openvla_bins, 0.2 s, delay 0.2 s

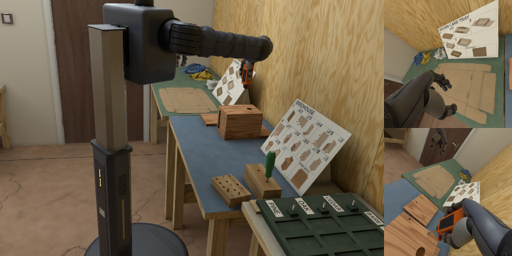R 282 -269 1755, -7 92 40, -32 -40 86, 35, tips 7 21 123, 22 70 125, 5 74 125, -12 77 122, -28 68 109. L -72 -388 2021, -10 93 35, -53 25 -81, 40, tips 15 -19 124, 24 -74 125, 7 -75 126, -10 -40 66, -22 -39 59. Base. Camera 723, 6 -92 -39

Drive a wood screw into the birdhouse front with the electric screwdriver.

128 129 128 128 128 128 55 128 128 128 128 128 128 128 128 128 128 128 128 128 128 128 128 128 128 128 128 128 105 128 128 128 128 128 128 128 128 128 128 128 128 128 128 128 128 128 128
